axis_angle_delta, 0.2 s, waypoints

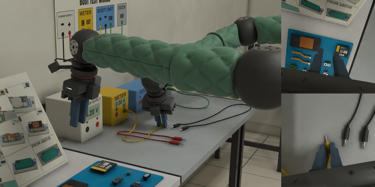R 837 -205 776, -9 -41 -91, -98 20 0, 10. L 991 271 936, 16 -6 -98, -29 -96 1, 24. Base. Camera 587 1404 1349, 19 -94 -27, -98 -20 1

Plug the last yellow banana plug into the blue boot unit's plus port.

right position: 0.2 -0.3 1.2; rotation: -0.09 0.14 0.99 0.3; gripper: 0.0
left position: 0.0 0.0 0.0; gripper: 2.5
base: 0.0 0.0 0.0
